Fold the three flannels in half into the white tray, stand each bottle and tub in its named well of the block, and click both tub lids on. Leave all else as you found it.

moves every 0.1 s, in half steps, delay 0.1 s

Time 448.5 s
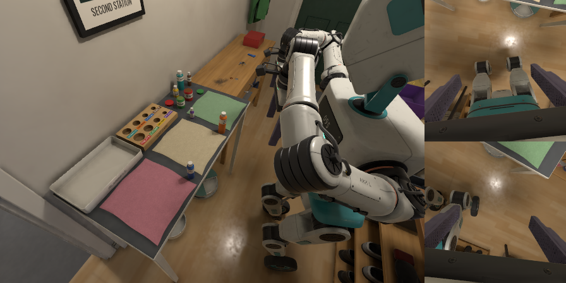C549 R585639454500600500515500599128e648588491 L558616367500600500515500599128e544565295

hold
R499500498500496500500 L496502493500496500500
R497498495500492500493e494498501 L493502483500492500493
R495494491500484500500e488498502 L488504468500484500500
R492492489500478500487e482500505 L480506454500478500493
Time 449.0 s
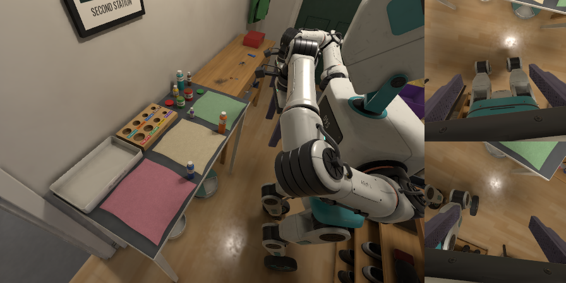C549 R584639454500600500511500599128e648588491 L557617365500600500510500599121e544565293

R490492485500474500500e478498505 L477508447500474500500
R492492484500470500495e482486500 L476508441500470500495
R491492482500468500500e487472496 L476508438500468500500
R488490481500468500494 L476508436498468501494
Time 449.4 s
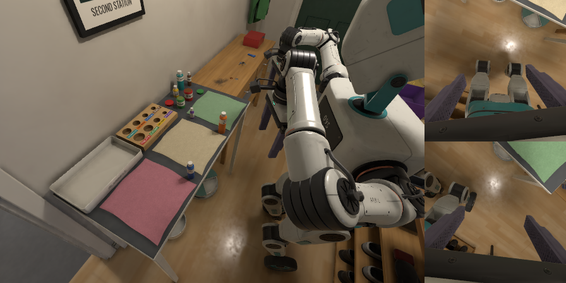C549 R582637450500600500486500599110e643585491 L551619351500600501486499599110e545568277

R489490483500468500500 L474510437497468499500
R489490483500468500495 L472510438499468498495
R489490483498470501500 L475510439500470500500
R491490482498470501494 L475508439498470501494
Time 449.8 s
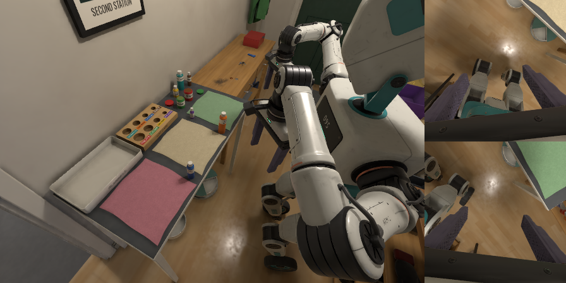C549 R580635446500600500463500593099e641576489 L545621337500600501462499593099e549572264

R491492482500468500500 L475508439498468501500e527510448
R489492483500468500495 L474508437500468500495
R489490483500470500500 L474508437500470500500
R491490482500470500494 L475510439498470501494
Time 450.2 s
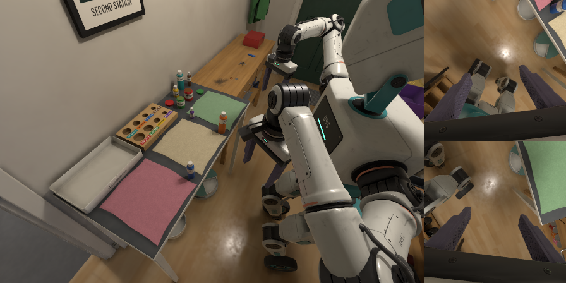C549 R577633442500600500441500581088e638570487 L539623323500600501442500581088e555576252

R489492483500468500500 L475510439498468501500
R489492483498468501495 L474508437500468500494
R491490482498470501500 L474508437500468500500
R492490484500470500494 L475508439498470501495
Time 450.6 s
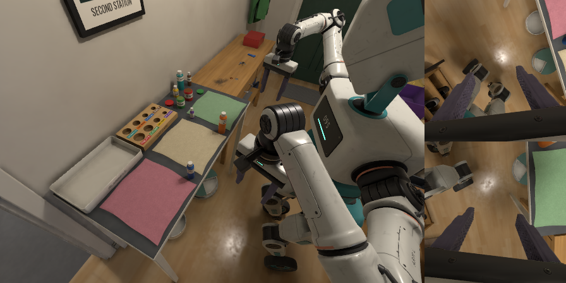C549 R575631439500600500425500567077e635566485 L534624311500600501425499567076e559579245

R489490483500468500500 L475510439497470499500e528510472
R489492483500468500495 L474510437500468500495
R490492485500470500500 L476508441500470500500
R492492484500472500500 L477508444498472501500
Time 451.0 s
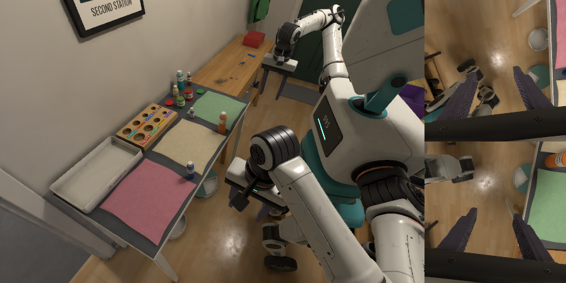C549 R573629435500600501412500547066e631562483 L528626298500600501412500547066e566583238

R494492488498478501500 L480506454498476501500
R494494492498484501500 L487504466498484501500
R495498496500490500500 L492502481498490501500
R499500498500496500497 L496502493500496500497
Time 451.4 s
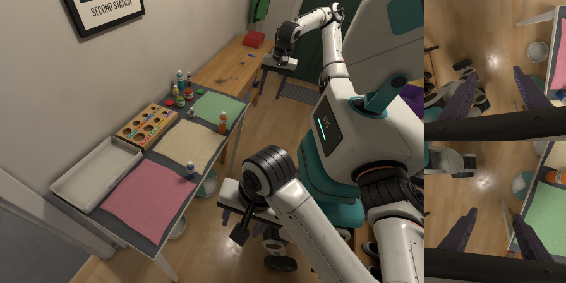C549 R571628433500600500405500532066e629560481 L524628289500600500405500532066e570586234

R500500500500500500497
R500500500500500500497
hold
hold
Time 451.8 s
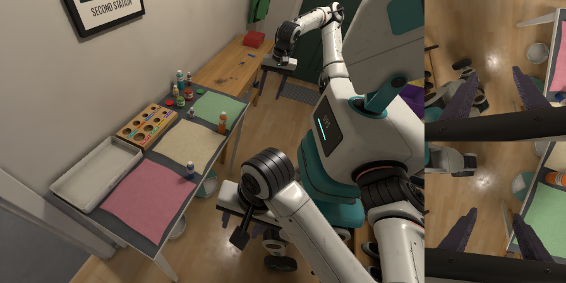C549 R571628433500600500405500532063e629560481 L524628288500600500405500532063e570586234

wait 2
B500500501
B502500508
B505500521
L499500498 B509500535
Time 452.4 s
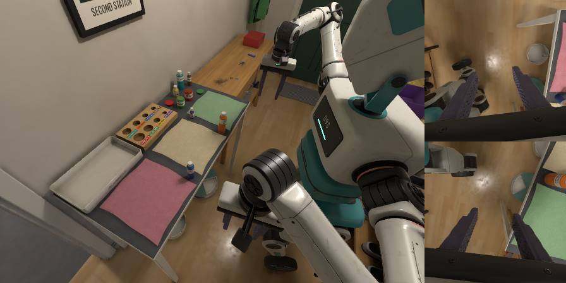C549 R570628432500600500405500530063e627560481 L525628287500600500405500530063e570586234

B512501548
L501500497 B515501558
R499500498 B516501566
B517501571
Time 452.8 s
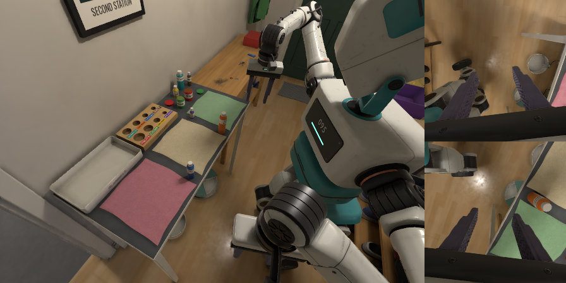C549 R553628421500600500401500515063e605560480 L532628271500600500401500515063e583586227

R499500498 B518501573
B518501572
B517501568
B515501562
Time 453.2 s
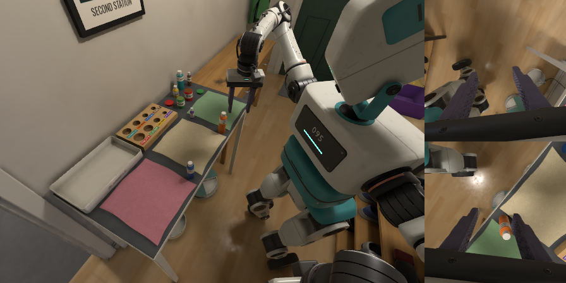C549 R532628402500600500400500493063e570559471 L545628251500600500400500493063e605586219

B513501553
L500500500 B510501542
R500500502 B507500530
B504500516
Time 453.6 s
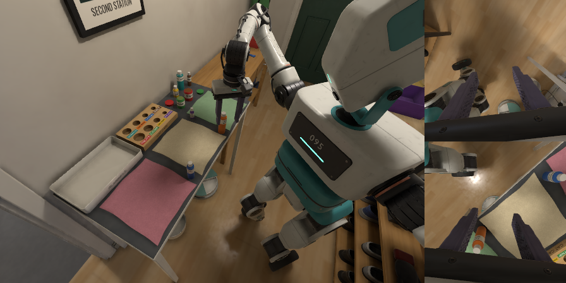C549 R520628386500600501403500477063e543559457 L557628238500600500403500477063e624586217

R502500504 L498500504 B505500504
L498500502 B516500499
B531500500
B544500501
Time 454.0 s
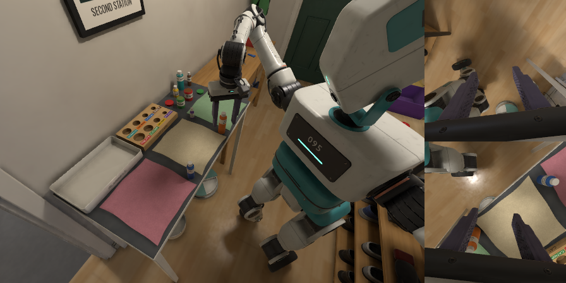C549 R515627383500600500403500476063e536560454 L552627236500600500403500476063e619586214

B551500501
B552500501
B545500500
B532500500
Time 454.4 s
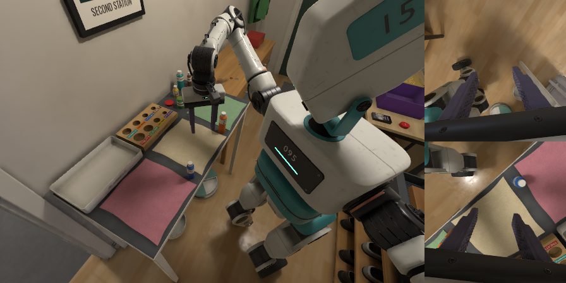C549 R494628374500600500403500476063e516560445 L531628226500600500403500476063e599586205

B515500500
B504500496
B502500486
B506500474
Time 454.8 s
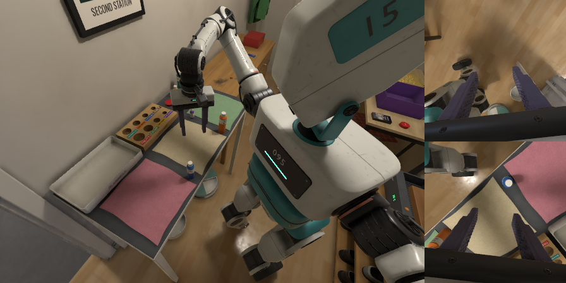C549 R491627374500600500403500478063e514560445 L526628226500600500402500478063e592586203

B511499461
L496500502 B514499450
R500500502 B517499441
B519499435
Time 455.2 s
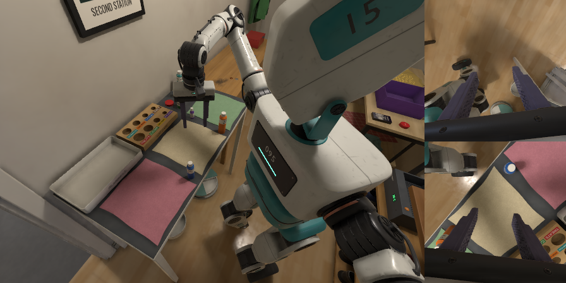C549 R491628385500600500400500492063e525560452 L504628234500600500400500492063e567586202

R500500502500502500500 B521499429
L498500500 B521499426
B521499425
B521498427
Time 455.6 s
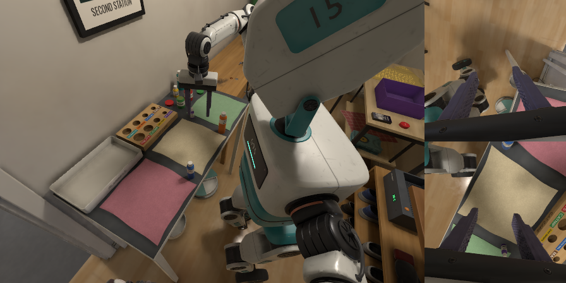C549 R495628402500600500401500515063e543560460 L473628251500600500401500515063e527586206

B520498430
B518499436
R500500500 B516500444
B513500453
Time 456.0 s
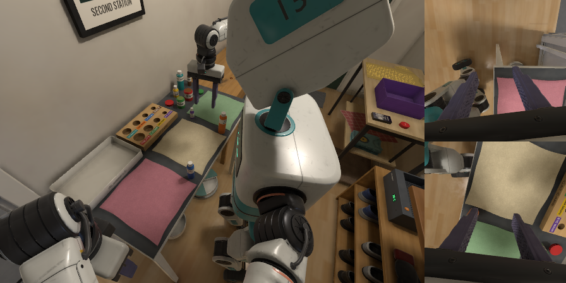C549 R501628416500600500406500535063e560560463 L450628273501600500406501534063e494586218

R499500498 B510499464
L502500499 B507499476
B503500488
R499500498500498500500 L502500496
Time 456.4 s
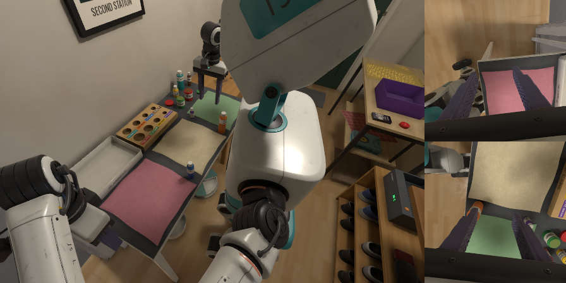C549 R504628421500600500409500542063e566560464 L442628283500600500409501542063e482586224

hold
hold
hold
R500500500
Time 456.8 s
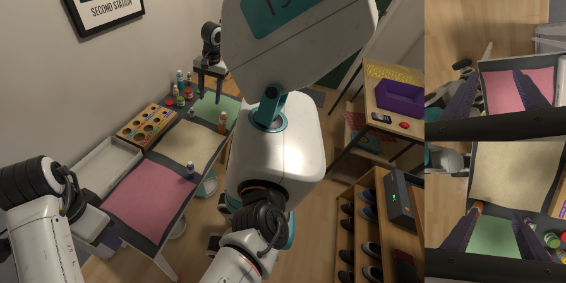C549 R504628421500600500409500541063e566560464 L443628282500600500409500541063e482586224

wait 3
E511507
E532520
E552533
E555535
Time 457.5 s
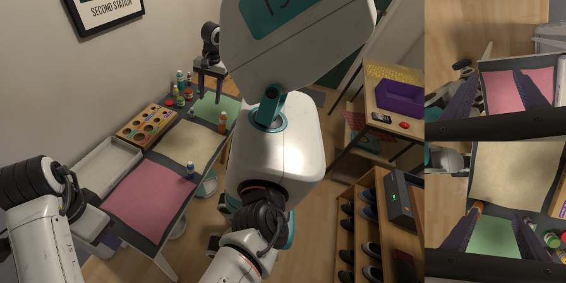C549 R504628421500600500409500541063e566560464 L443628282500600500409500542063e482586224

E539524
hold
hold
hold
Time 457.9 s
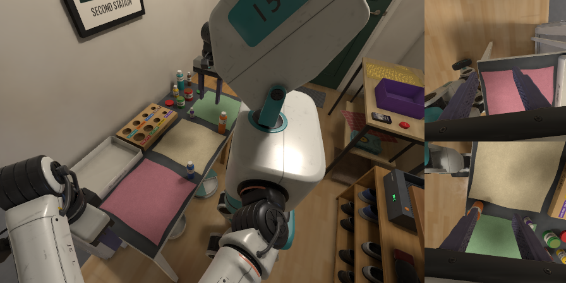C549 R504628421500600500409500541063e566560464 L443628282500600500409500542063e482586224

hold
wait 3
R500500500500502500500
R500498500500504500500
R500498500499508503500
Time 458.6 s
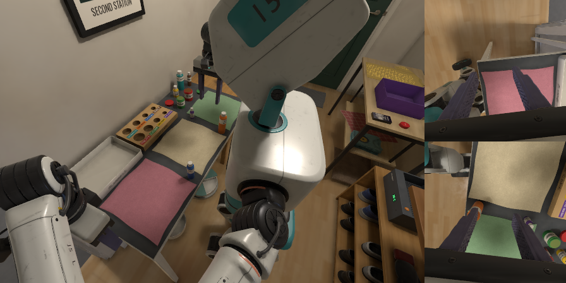C549 R504628421500600500409500542063e566560464 L443628282500600500409500542063e482586224

R500496500498512505500
R500496500498516505500e508516510
R500494500498520505500
R499494498496524506500e510518509
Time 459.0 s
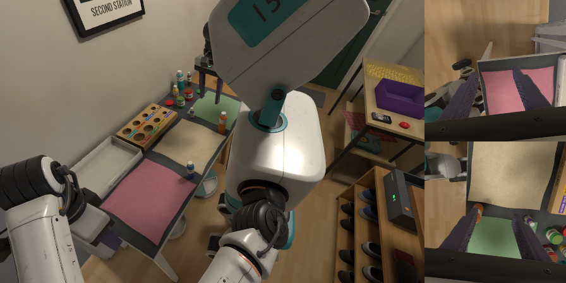C549 R504627421496600499414498551063e568563465 L443628282500600500409500542063e482586224

R499492498494528508500
R499490498494532508500e513526512
R499490498493534509500e511530513
R497490499491538510500e515532514
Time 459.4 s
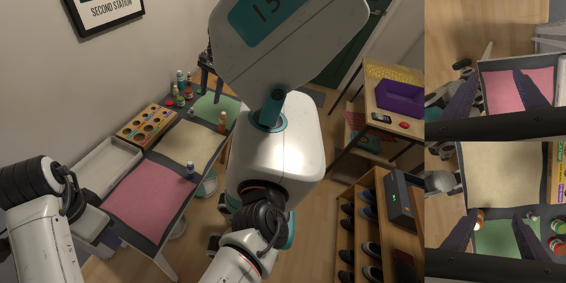C549 R504625421491599496426495567063e571567467 L443628282500600500409500541063e482586224

R497488499489542510500e515536514
R497488499487544511500e515540514
R497486499485548512500e516544515
R496486499481550511500e514548514
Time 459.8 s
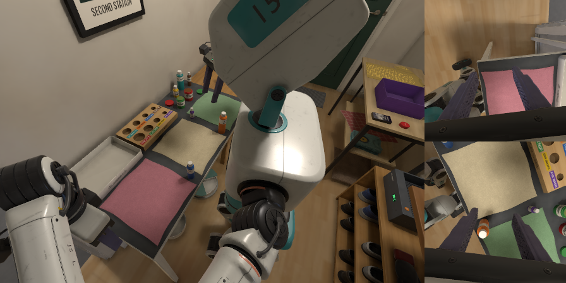C549 R503622420479597492455497589063e575577471 L443628282500600500409500542063e482586224

R494486500477552512500e514556514
R494484500472556512500e509564514
R487482500464558513500
R479482501457554511500
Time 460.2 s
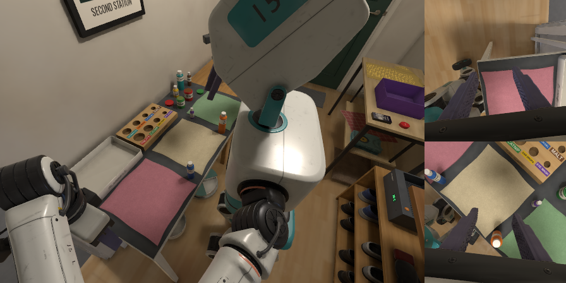C549 R502619420465592485494514599063e577592474 L443628282500600500409500542063e482586224

R473486501456540507500e484596508 Le500500500
R465494498457518505500e465596504
R457502492463498505500e449594499
R452510485472486504500e439580494
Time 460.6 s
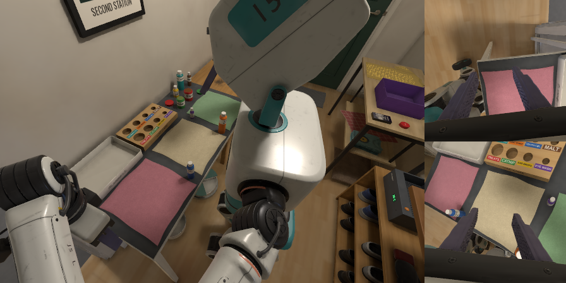C549 R495616420454582465515545588063e570614475 L443628282500600500409500542063e482586224

R450512473478476504500e429564491
R451514462484470503500e421554488
R449514452489468504500e413544482
R449514442491466503500e409536477
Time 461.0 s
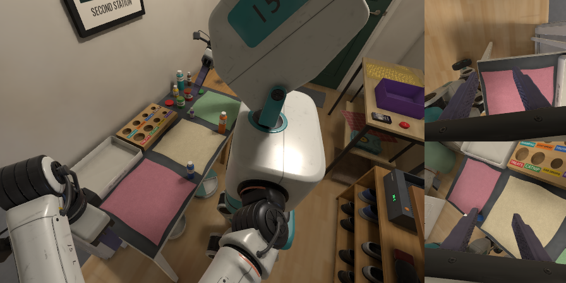C549 R486619415460575447500558581063e558624474 L443628282500600500409500542063e482586224

R452514430495464504500e406522474
R455514422499462504500e401512467
R460514419506460504500e403498465
R466516417510460505500e406484461
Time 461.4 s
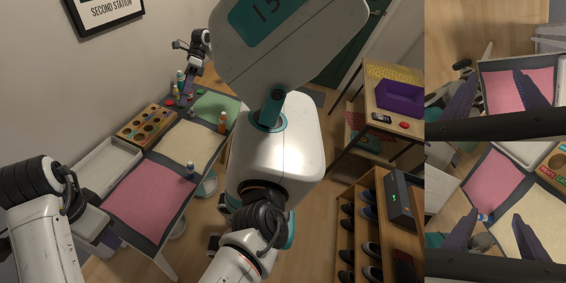C549 R474622398478572434473561575063e530629466 L443628282500600500409500542063e482586224

R472516416513462506500e413480459
R479518418517462507500e416470454
R484520421521464505500e421462452
R487522428524466506500e429458451
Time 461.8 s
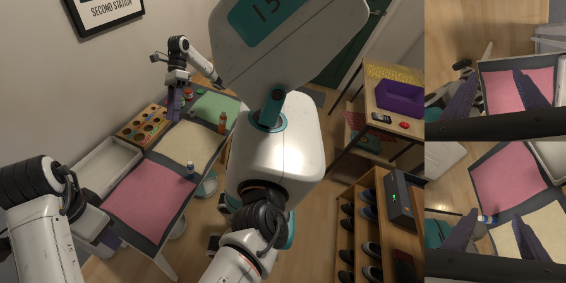C549 R468626382494578438452552570063e515624458 L442628282500600500409500542063e482586224

R490522436524468508500e438452452
R491524446526470508500e447450453
R492524454528472507500e453450451
R493524462529474509500e459448451
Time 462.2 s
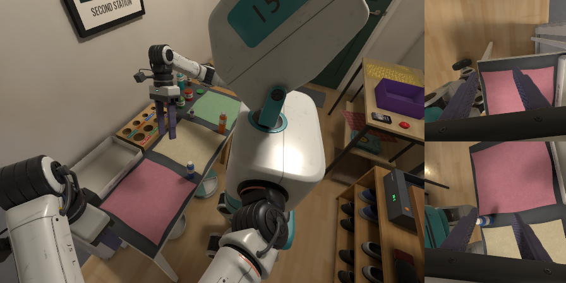C549 R466631367504589454432536564063e500614447 L442628282500600500409500542063e482586224

R492524471529478509500e467452454
R491522480527480510500e473454459
R491520486524482508500e481456464
R490516491524486506500e483460464
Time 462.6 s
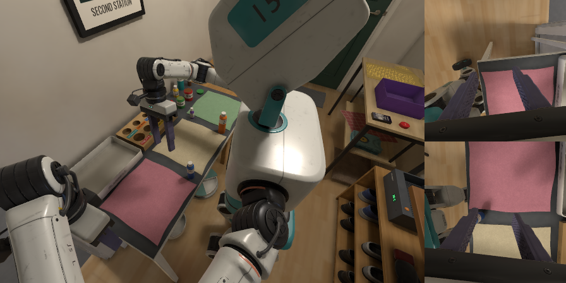C549 R464636360505597476420519556063e492603437 L442628282500600500409500542063e482586224

R490514495522488507500e485468465
R490510497519490506500e490470472
R494508500515492505500e495474479
R494506500512494504500e496480482
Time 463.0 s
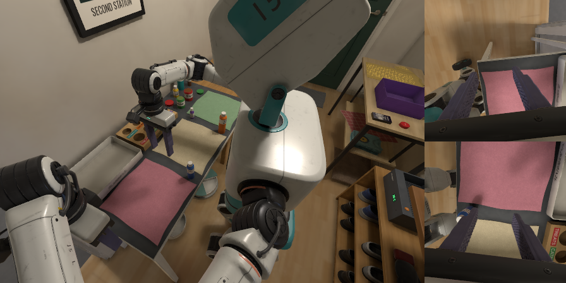C549 R462639359503600493414506550063e489595429 L442628282500600500409500541063e482586224

R496504501508496504500
R497500499505498502500
R498502501
hold
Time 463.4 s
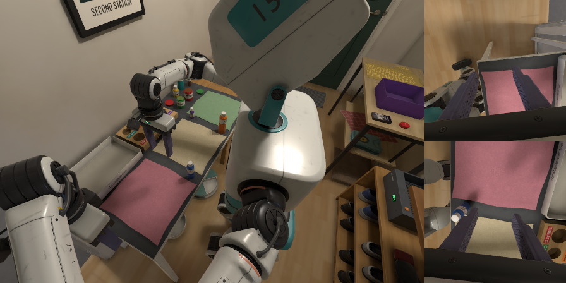C549 R461640359500600500412500547063e488592426 L443628282500600500409500542063e482586224

hold
hold
R499508498e504492505 L498512507
R499518498e504490505 L497526516
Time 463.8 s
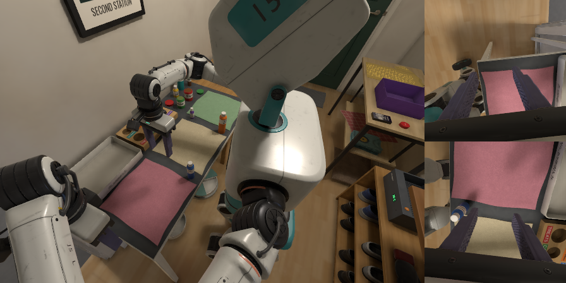C549 R461641359500600500412500547063e489591426 L442629283500600500409500541063e482587224

R499528498e501498504 L495540527500502500500
R499538498e499508504 L494552536
R499546496e499516504 L494562543500502500500
R497550497 L493566545500504500500
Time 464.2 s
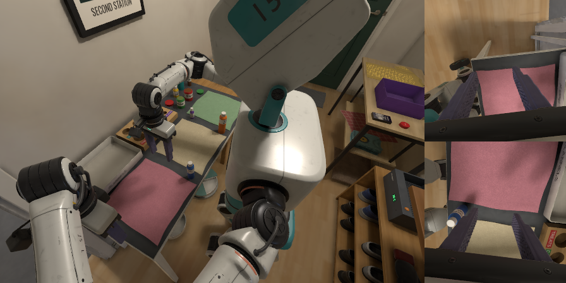C549 R460649358500600500412500548063e489593427 L441640290500600500410501543063e478588227

R497550497 L491566546
R499550496 L491566546
R499550496 L493568545503502501500
R499550496 L493568545
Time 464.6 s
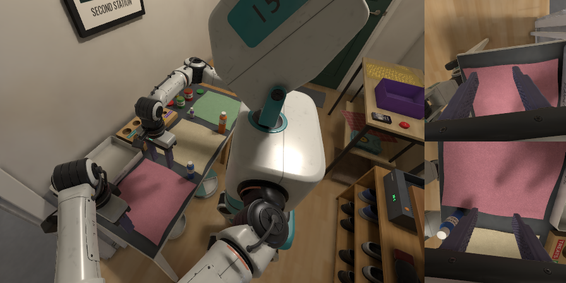C549 R460659358500600500412500547063e488597427 L440653299501600499410501544063e473591231

R499550496 L493566545501504502500e472512533
R497550497 L491566546
R497546497 L492562543500502500500
R499542496 L494556538502502499500
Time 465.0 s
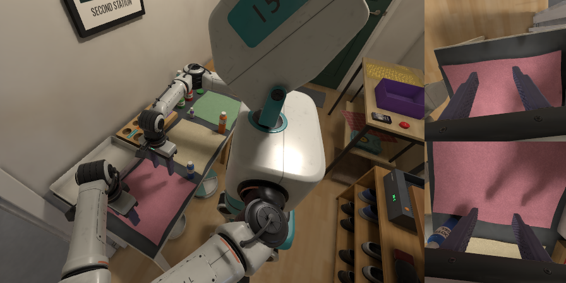C549 R459671357500600500412500547063e488605426 L438669310501600499411501546063e465596241

R499532498 L494544530
R499522498 L497530520
R500512500 L497514510
R500504500
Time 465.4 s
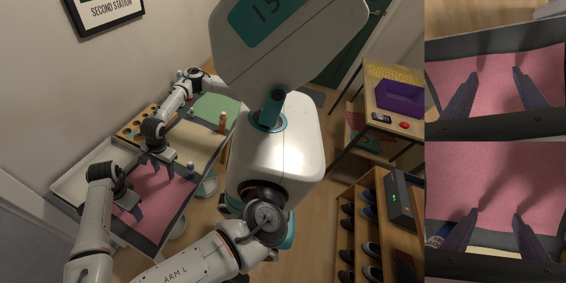C549 R459676357500600500412500547063e488607426 L437676315500600500412500547063e462599245

L500500500
L500500500500502500500
hold
hold
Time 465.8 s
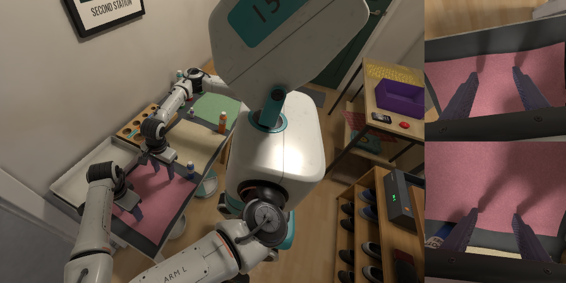C549 R459676357500600500412500547063e488608426 L437677315500600500412500547063e462599245

R500502500 L500502500
R500504500 L500504500
R500508500 L500508500
R500510500 L500510500
R500512500 L500512500
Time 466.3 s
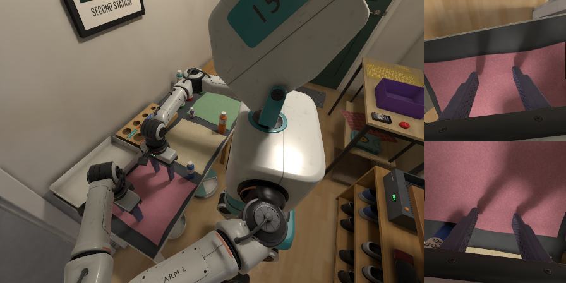C549 R459677357500600500412500547063e488608426 L437677315500600500412500547063e462599245

R500512500 L500512500
R500512500 L500512500
R500510500 L500510500
R500508500e500498500 L500508500
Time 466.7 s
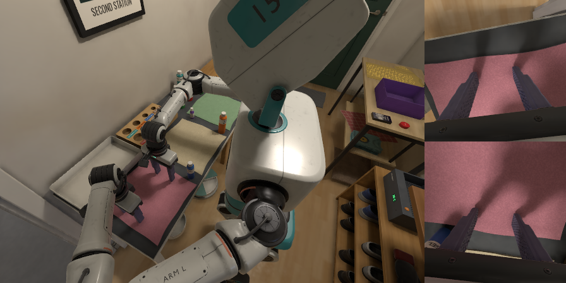C549 R459680357500600500412500547063e488610426 L437680315500600500412500547063e462600245

R500506500e500498500 L500506500
Re500498500
hold
hold
